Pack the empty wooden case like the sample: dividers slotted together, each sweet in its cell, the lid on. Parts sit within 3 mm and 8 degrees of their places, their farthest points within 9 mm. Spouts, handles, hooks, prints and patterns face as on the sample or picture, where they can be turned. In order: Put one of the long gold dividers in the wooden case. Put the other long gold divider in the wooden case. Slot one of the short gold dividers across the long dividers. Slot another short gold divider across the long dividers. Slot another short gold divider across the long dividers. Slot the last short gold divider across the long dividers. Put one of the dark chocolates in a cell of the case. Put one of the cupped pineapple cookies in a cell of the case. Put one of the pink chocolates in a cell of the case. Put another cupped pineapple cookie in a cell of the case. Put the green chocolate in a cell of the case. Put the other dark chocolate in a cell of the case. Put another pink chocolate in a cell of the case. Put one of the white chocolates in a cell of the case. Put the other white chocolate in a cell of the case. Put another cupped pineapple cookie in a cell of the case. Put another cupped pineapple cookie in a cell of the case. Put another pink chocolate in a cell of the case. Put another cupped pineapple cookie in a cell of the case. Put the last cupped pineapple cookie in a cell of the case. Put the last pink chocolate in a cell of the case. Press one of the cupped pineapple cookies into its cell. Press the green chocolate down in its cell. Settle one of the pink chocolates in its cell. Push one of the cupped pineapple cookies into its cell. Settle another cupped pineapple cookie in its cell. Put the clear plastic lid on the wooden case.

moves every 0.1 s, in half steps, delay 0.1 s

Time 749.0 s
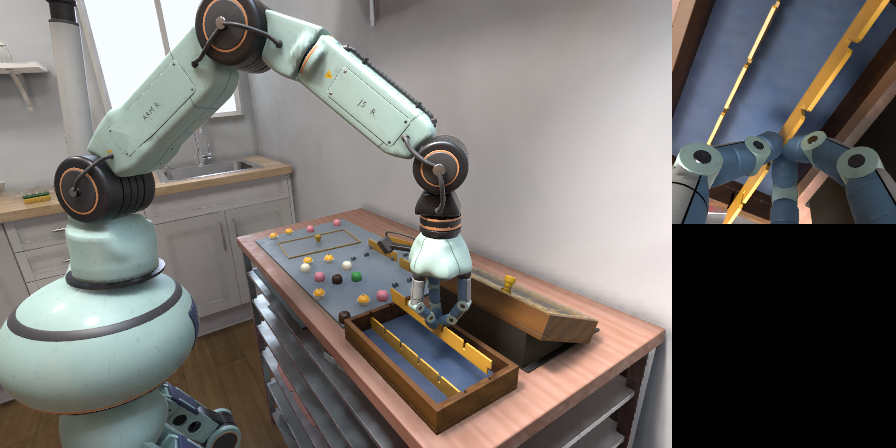C519 R539590378500600500589500546000t500491646i505504646m495504645e471478400

R498502502499500496500
R498504500498500498500
R500512500
R500518500
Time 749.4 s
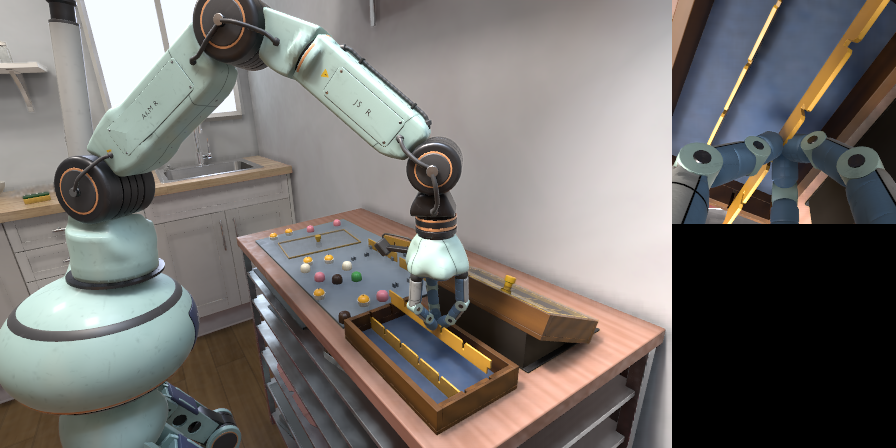C519 R539591378502600499588499547000t500491646i505504646m495504645e471477400

R500518500
R500514500
hold
hold
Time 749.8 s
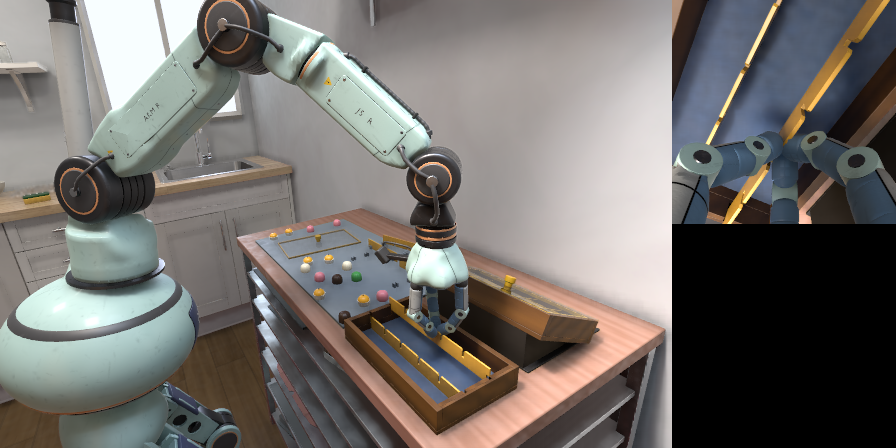C519 R539594378502600498588499547000t500491646i505504646m495504645e472479400

R500500500
hold
hold
R500504500
R500508500
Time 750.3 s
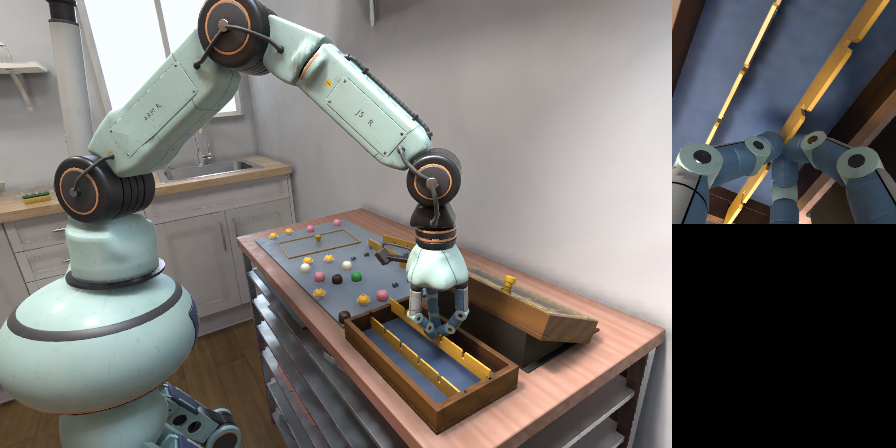C519 R539595378502600498588499547000t500491646i505504646m495504645e472479400

R500510500
R500510500
R500512500
R500512500
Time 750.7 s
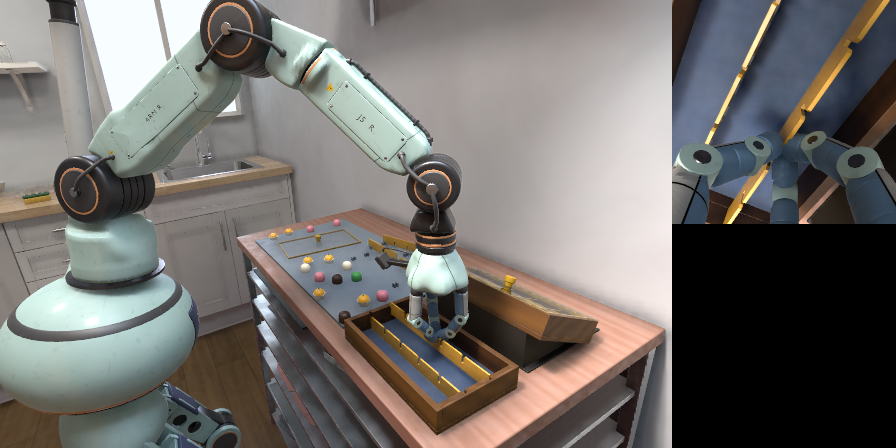C519 R539597378502600498588499547000t500491646i505504646m495504645e473480399

R500510500
R500510500
R500510500
R500510500
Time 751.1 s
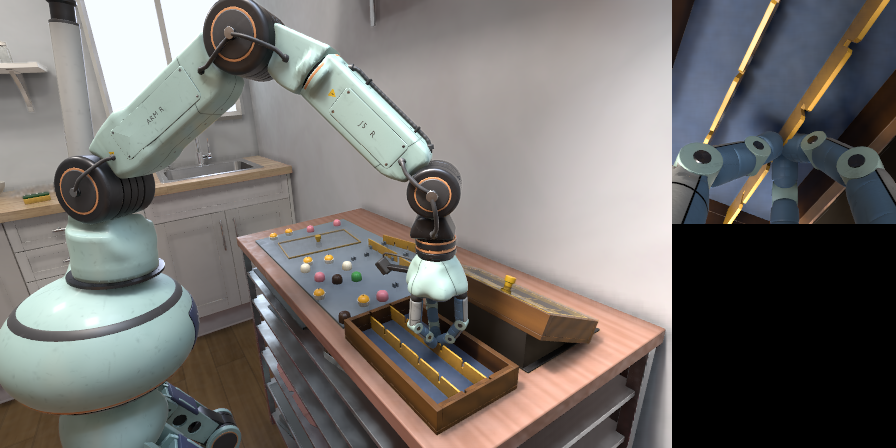C519 R539599378502600498588499547000t500491646i505504646m495504645e474481399

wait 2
Rt500517490i480488484m520488484
Rt500506497i493496496m507496496
Rt500499500i501500500m499500500
Rt500497500i503501500m497501500
Rt500495500i504502500m496502500
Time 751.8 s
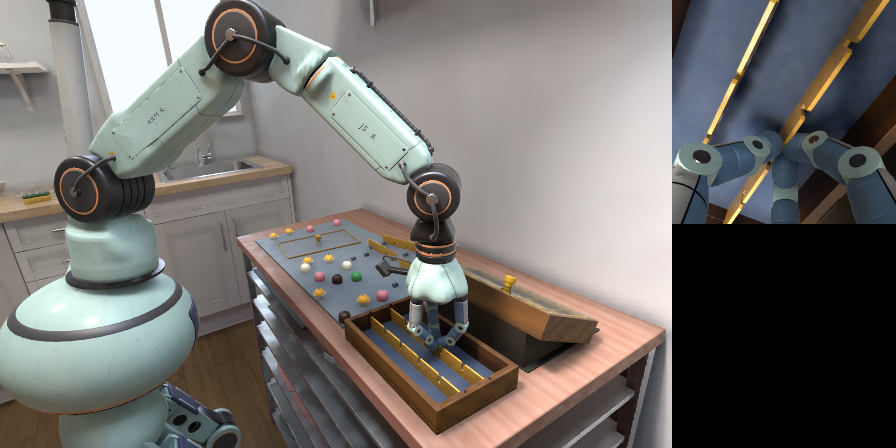C519 R539600378502600498588499547002t500489646i506505646m494505646e474482399

Rt500492500i508504500m493503500
Ri509504500m491504500
Rt500497500i507503500m493503501
Ri503501500m496502501
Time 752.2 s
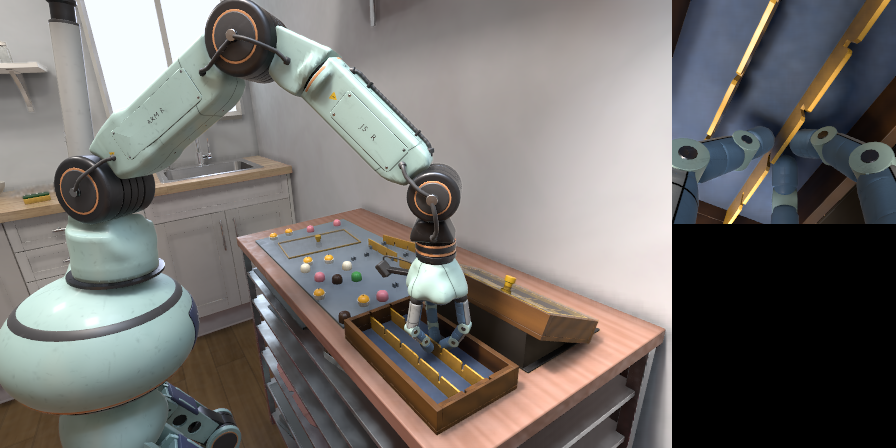C519 R539600378502600498588499547015t500482646i512508646m488507646e474482399

hold
hold
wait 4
R500490500
R500478502
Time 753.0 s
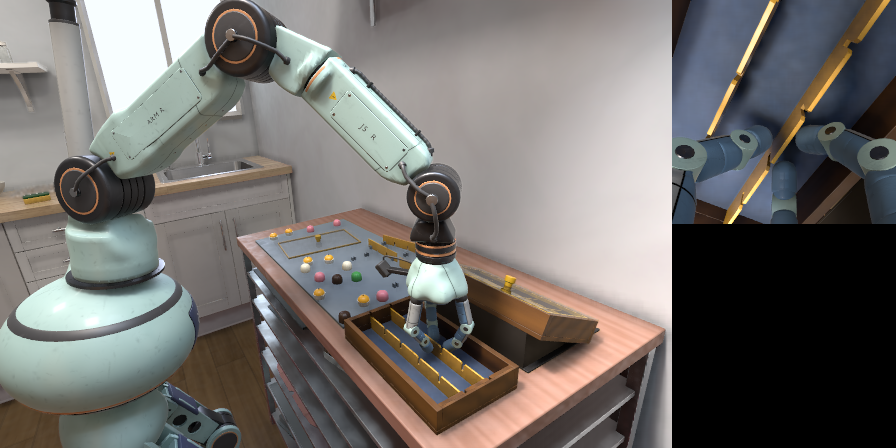C519 R539600378502600498588499547020t500482646i515509646m484509647e474482399

R495462509
R489452521
R480454544
R470462567
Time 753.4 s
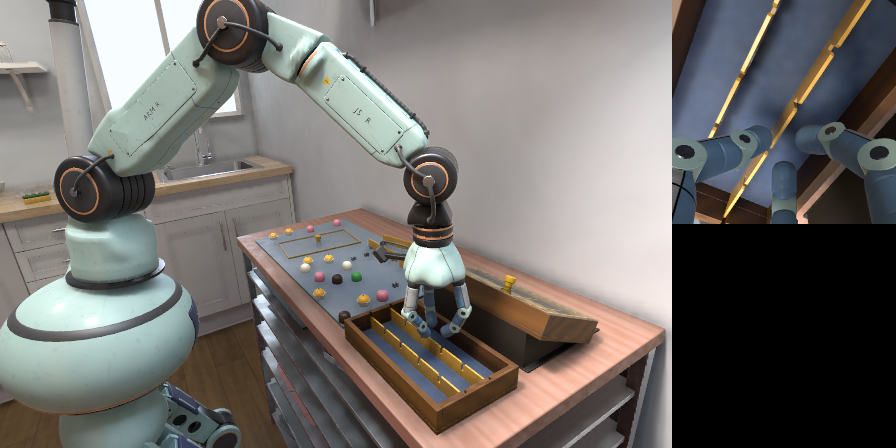C519 R537591381503600498588498547020t500482646i515509646m484509647e469474403

R467476585
R472488597502500502500
R480496600
R489500605
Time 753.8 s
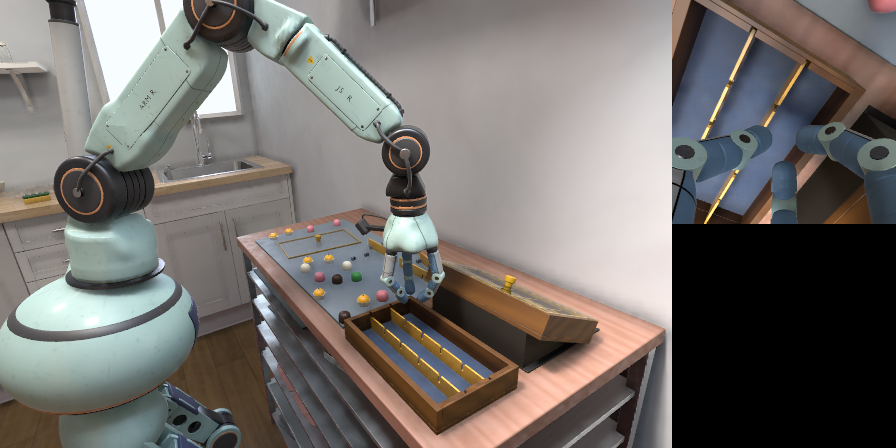C519 R531587400502600499588499547020t500482646i515509646m484509647e464468413

R501500605
R513500604502500502500
R526500602
R536502599
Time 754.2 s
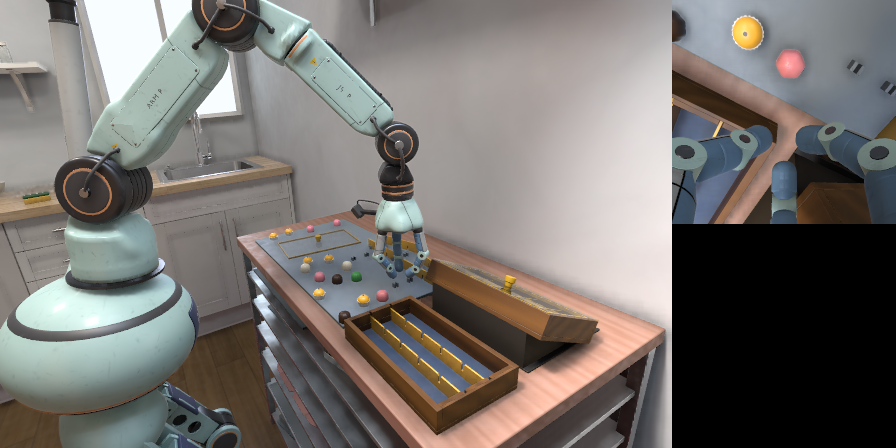C519 R532587424501600499588500547020t500482646i515509646m484509647e465469423

R545506594
R548510585
R546518570502500500500
R538526551
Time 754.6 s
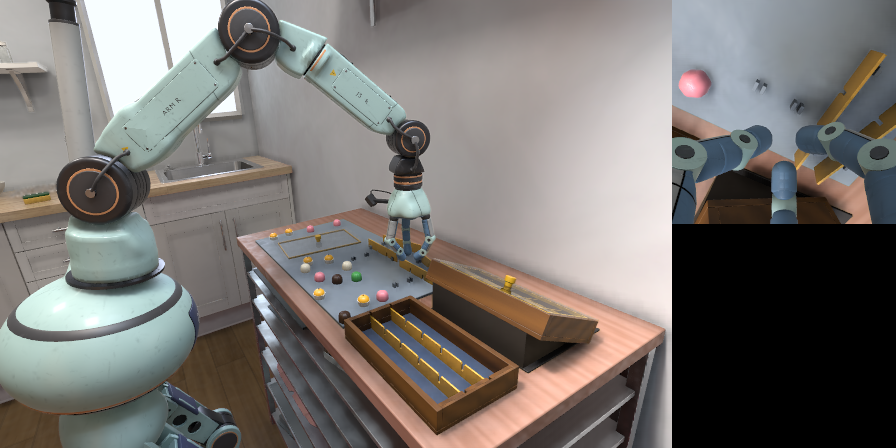C519 R540588442500600499588500547020t500482646i515509646m484509647e469476430

R525526529
R511520511
R502512502
hold
